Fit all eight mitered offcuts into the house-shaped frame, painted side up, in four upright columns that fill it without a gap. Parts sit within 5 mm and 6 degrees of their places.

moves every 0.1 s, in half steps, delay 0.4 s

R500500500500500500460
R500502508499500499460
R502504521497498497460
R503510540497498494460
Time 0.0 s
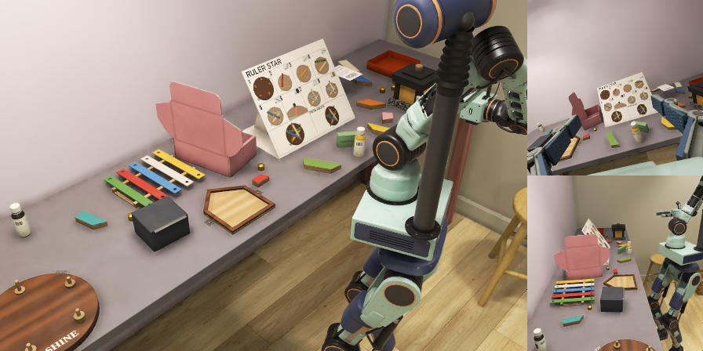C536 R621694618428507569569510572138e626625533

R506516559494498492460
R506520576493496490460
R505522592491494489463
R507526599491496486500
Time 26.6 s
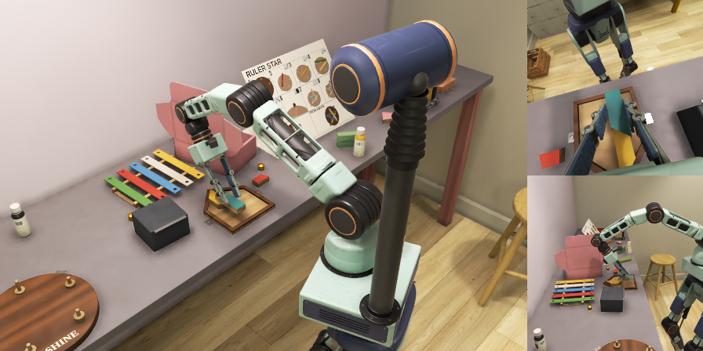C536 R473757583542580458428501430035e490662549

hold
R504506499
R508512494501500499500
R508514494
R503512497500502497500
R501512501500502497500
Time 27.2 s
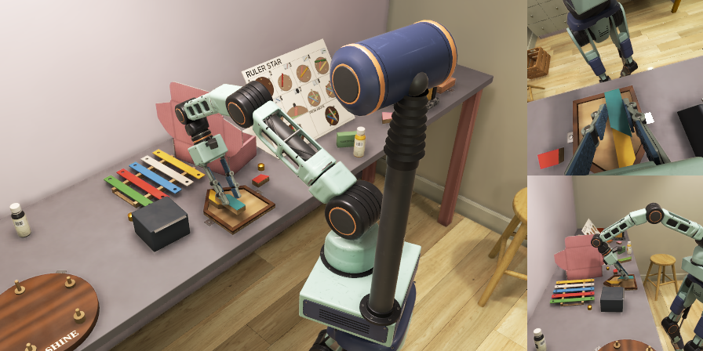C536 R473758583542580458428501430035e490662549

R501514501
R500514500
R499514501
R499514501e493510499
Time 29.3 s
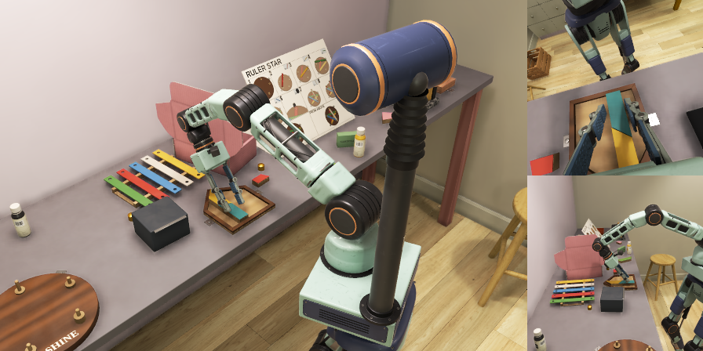C536 R475761582542581460429502430042e489661547

R528474491516480521500
R521482498513480521500
R514488503512482520500
R509492506509486514500
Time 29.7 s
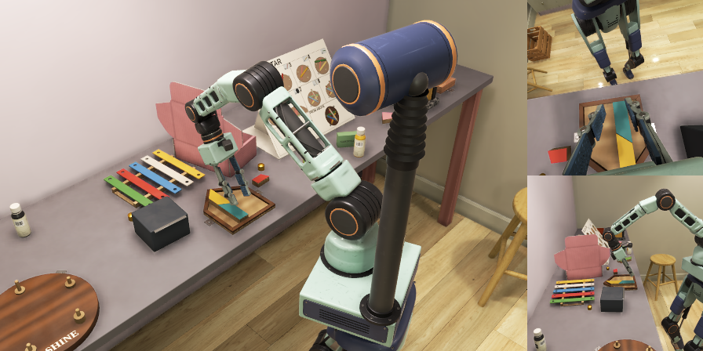C536 R481752578535590475439502421056e499640535

R504496507507490510500
R500500506504494507500
R500500503
hold
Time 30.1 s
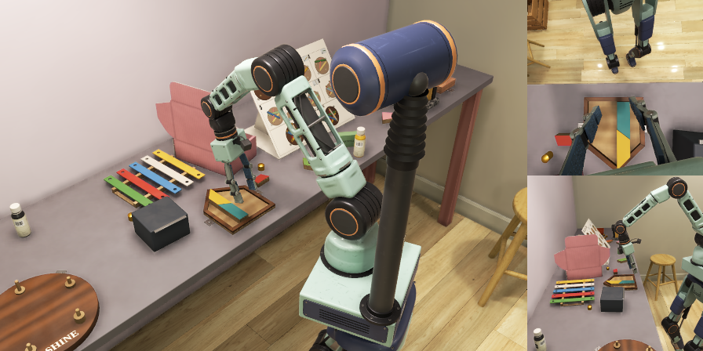C536 R485749578524596487449501414063e509629529

hold
hold
hold
B500499499
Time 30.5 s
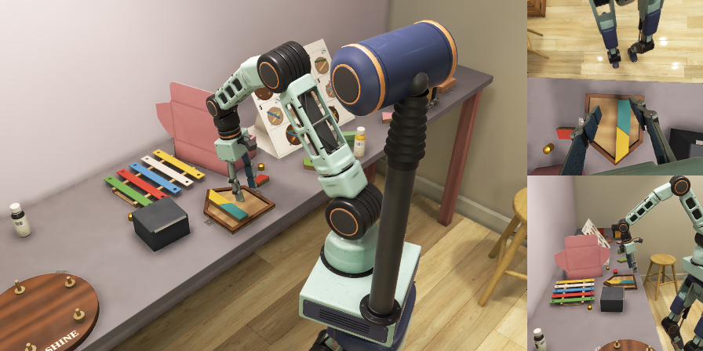C536 R485749579521597490452501412063e510628528

B500496498
B500493498
B500490497
B501488496
B501486495
B500484494
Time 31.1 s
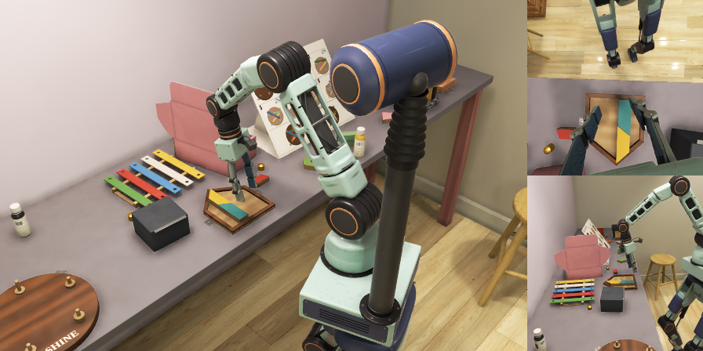C536 R486749580521597490451501413063e511628530

B500482493
R501498501 B500480493
B501477493
B501475492
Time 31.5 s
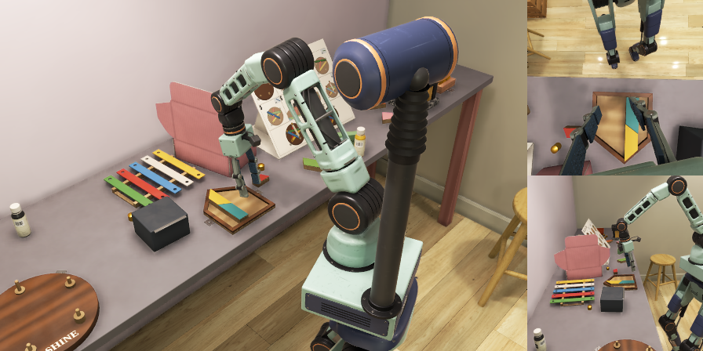C536 R489749586521597489450501413063e514628536

B501474491
B500472490
B500470489
B501469489
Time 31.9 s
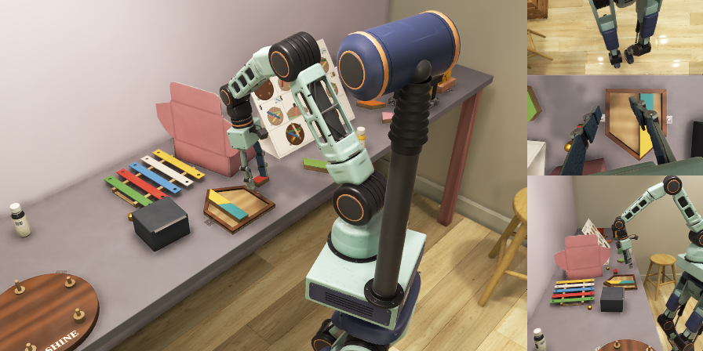C536 R495749596521597489448501414063e519628546

B501467488
B501466488
B500464488
B500464488
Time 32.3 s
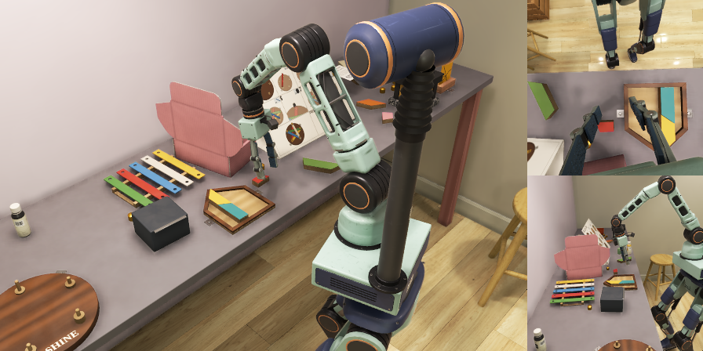C536 R504749610520597488446501416063e526628559

B501463487
B501462486
B501461486
B500461486
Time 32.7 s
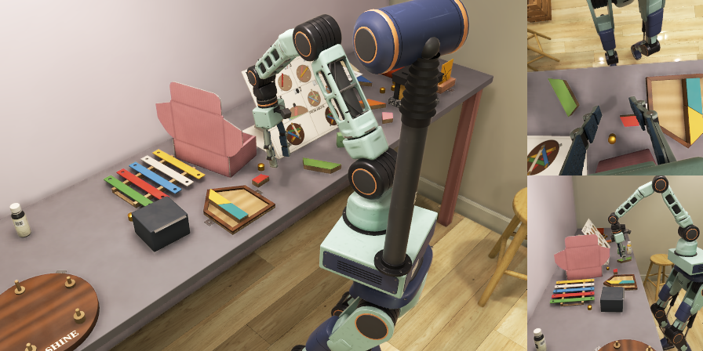C536 R514749625520597487443501418063e535628574

B500461486
B501460486
B501459486
B501459486
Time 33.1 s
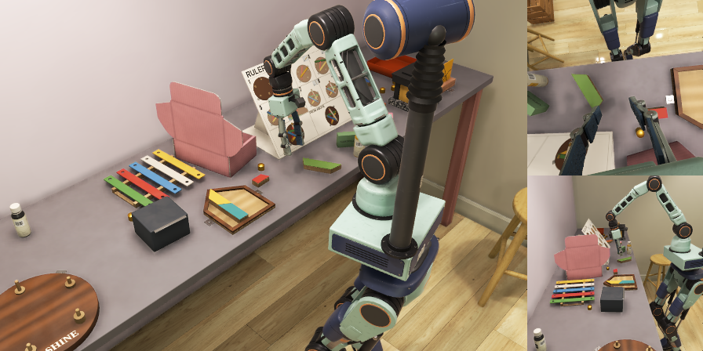C536 R527749643519597487439501421063e545628590

B500460486
B500461486
B501461486
B501462487
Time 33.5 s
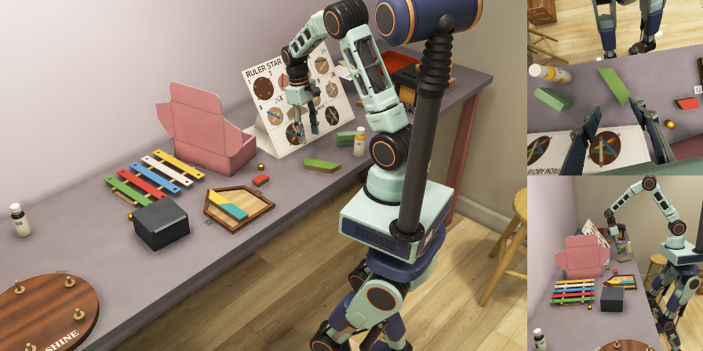C536 R540749660519597486436501423063e557628607

B501462487
B501463487
B501464488
B500465488
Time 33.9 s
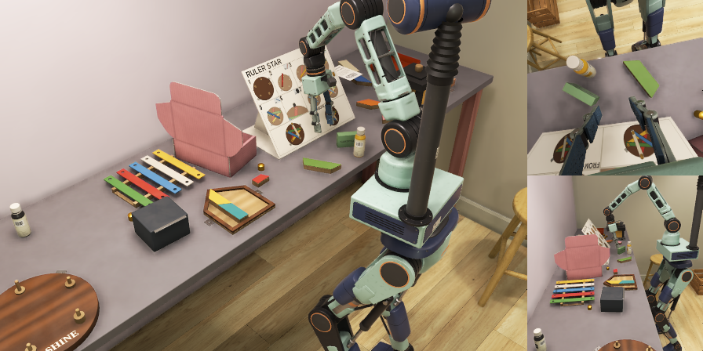C536 R555749676518597485433501426063e569628622

B500467488
B500468489
B501470489
B501471490
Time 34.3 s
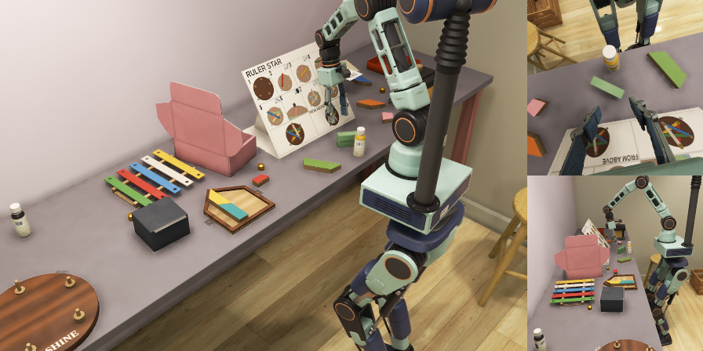C536 R568749691517597484430501429063e580628636

B501473490
B500474491
B500476492
B501478493
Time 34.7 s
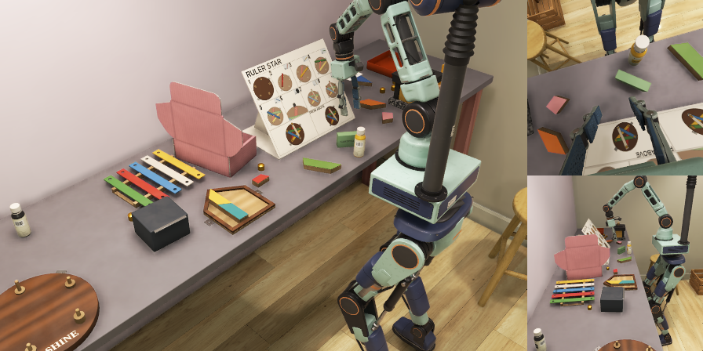C536 R581749703517597484427501431063e591628648

B501481493
B500483494
B500485494
B500486495
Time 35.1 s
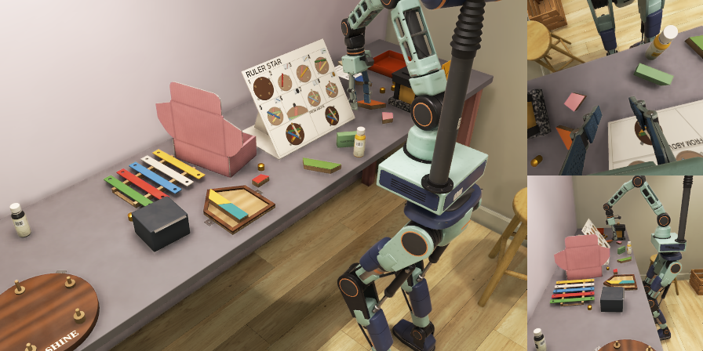C536 R591749712516597483426501433063e599628657

B500489496
B500491497
B501494498
B501496499
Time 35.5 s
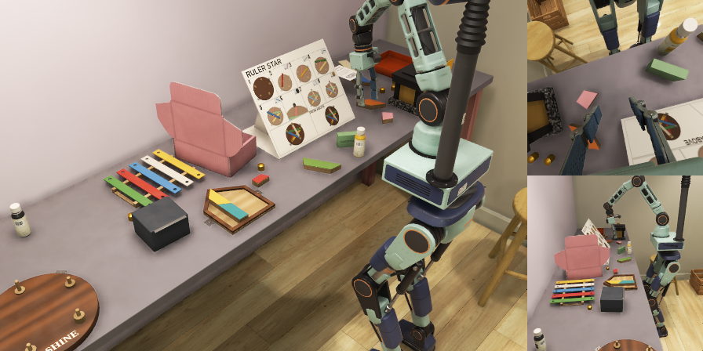C536 R598749718516597483424501434063e605628662

hold
hold
hold
hold
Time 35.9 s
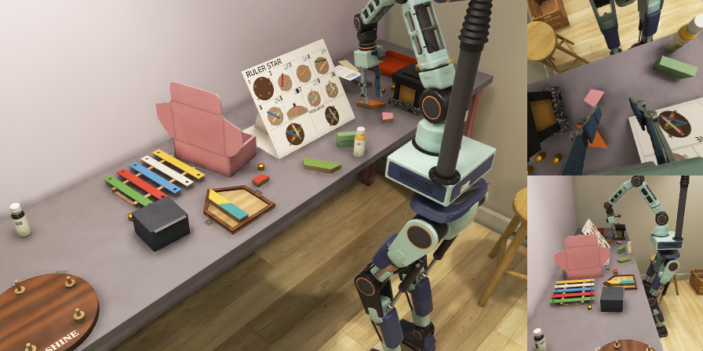C536 R601749721516597483424501435063e607628664

hold
R500496508503498503500
R502494518506494506500
R505496532509490508500
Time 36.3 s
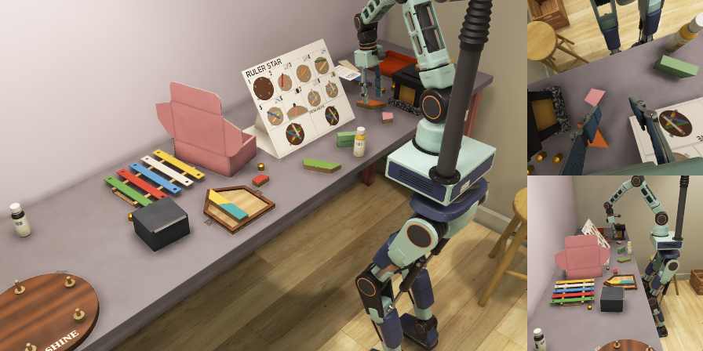C536 R601749721516597483424501435063e607628665

R503502545513486513500
R505512558516484515500
R506518565517480520500
R508524569519478521500
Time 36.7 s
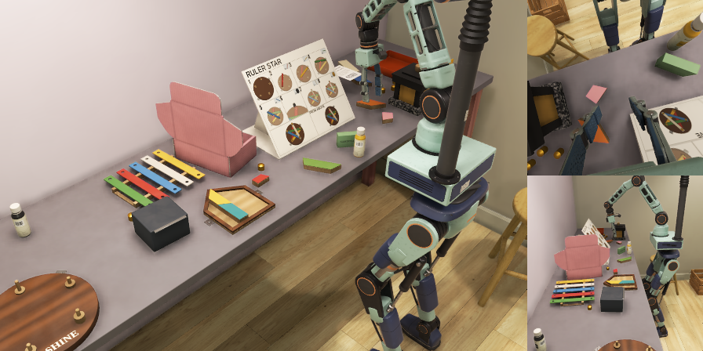C536 R602748725513598487427501432063e609627665

R509528568519480521500
R508530561514484520500
R506528551511486517500
R503524537510488513500
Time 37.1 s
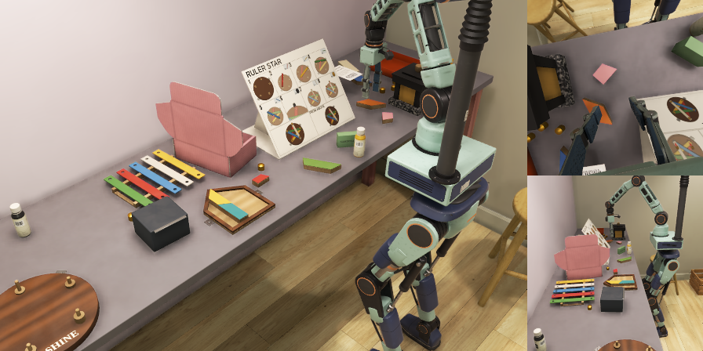C536 R603752739500600500437500422063e614629669

R503518523506492508500
R502512513
R501510507501500501500
R499504501501500501500
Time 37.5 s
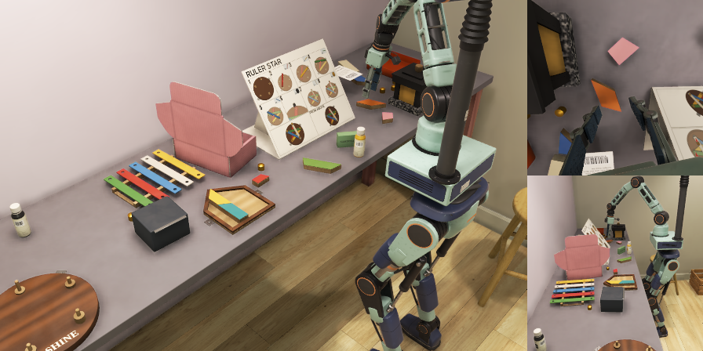C536 R605758750487599508447500415063e621633677

hold
R500500500
hold
hold
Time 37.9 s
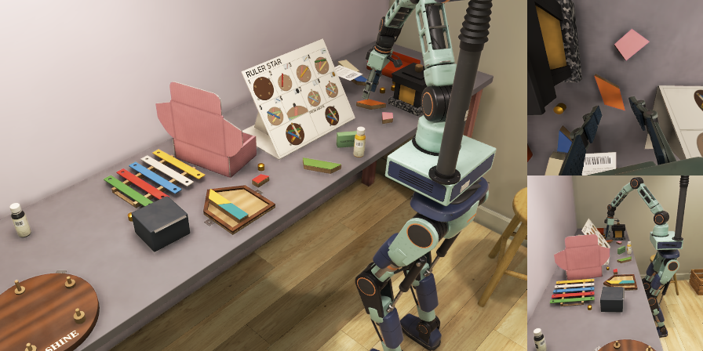C536 R605760752485599509448500415063e623634679

hold
R501508501
R503518503
R504528504
R504534501500502497500
R503530503
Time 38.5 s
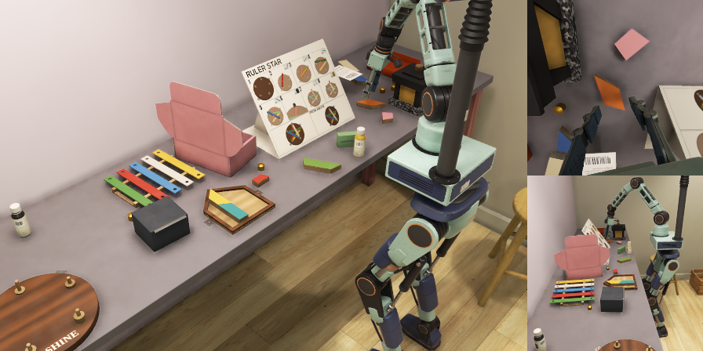C536 R605760752485598509448500415063e623634679

R500524500
R500516500
R500510500
hold
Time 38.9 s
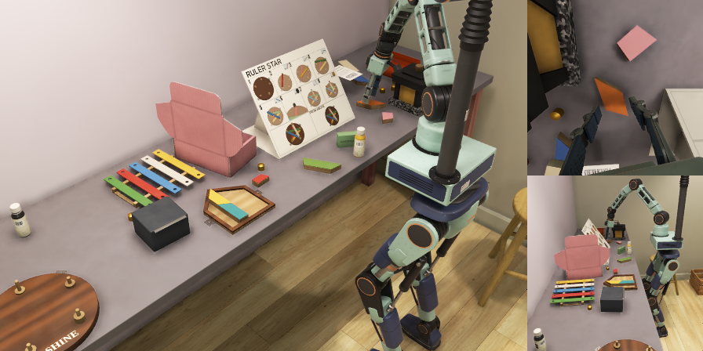C536 R606767752486599509447500415063e622638682

hold
R501500499500500500460
R500500500500500500460
R500500500500500500460
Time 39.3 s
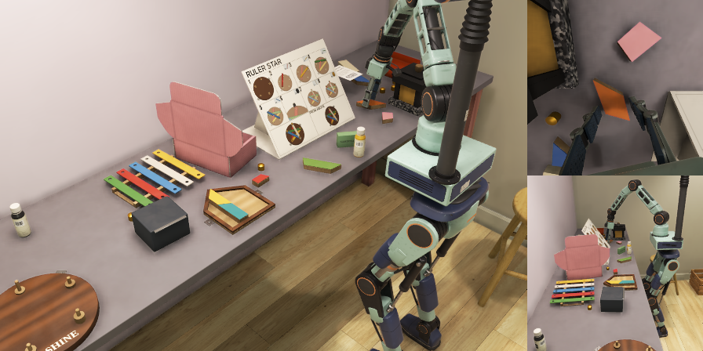C536 R606770752486599509447500415063e622639684

R500500500500500500460
R500500500500500500460
R500500500500500500490
R500500500500500500490
R500500500500500500490
